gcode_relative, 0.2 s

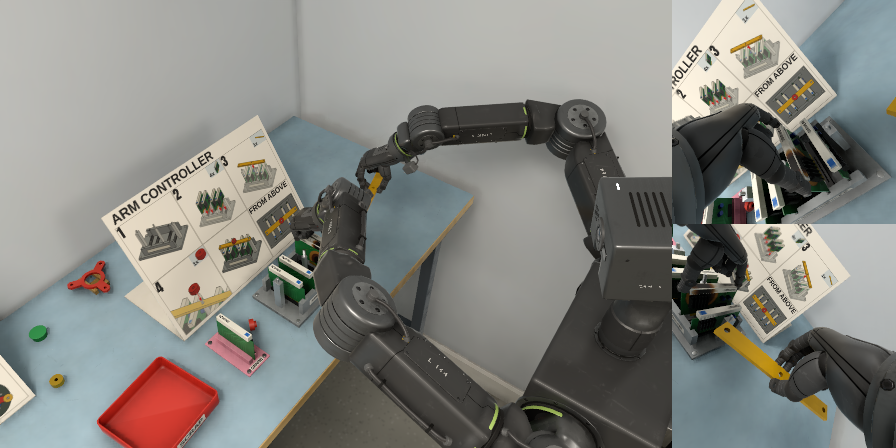R 607 -219 1003, 0 0 -100, 96 29 0, 15, tips 13 24 104, 20 52 105, 5 52 105, -9 36 47, -17 33 44. L 639 -37 962, -1 0 -100, -100 1 1, 55, tips 12 7 104, 13 -85 105, 6 -38 53, -8 -35 47, -18 -35 42. Base. Camera 119 593 1818, 42 -58 -70, -81 -59 1

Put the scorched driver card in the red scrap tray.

T1 G91 G1 X0.0 Y0.0 Z0.0 A0.0 B0.0 C0.0 S0.7
T2 G91 G1 X-0.5 Y-0.4 Z25.4 A0.0 B0.0 C0.0 S41.0
T2 M100 (thumb) -0.2 7.5 1.4
T2 M100 (index) -0.8 -6.8 1.5
T2 M100 (ring) 0.1 -1.2 -0.7
